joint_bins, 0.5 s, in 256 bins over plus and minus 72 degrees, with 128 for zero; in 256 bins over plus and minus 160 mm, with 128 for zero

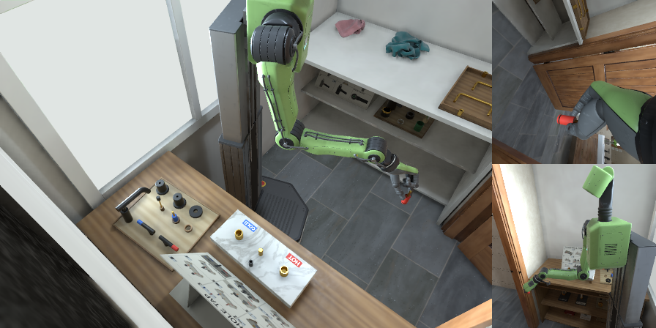R joints 7 -1 93 -50 -61, 575 -185 181, 43 -52 -74, 71 70 -8, 6, tips 15 32 124, 15 61 125, 7 45 63, -10 43 56. Torso joints 932. Camera 298 -944 1160, -24 57 -79, 94 35 -3

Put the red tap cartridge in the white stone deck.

128 128 128 128 128 0 128 128 128 128 128 128 128 128 128 128 128 128 128
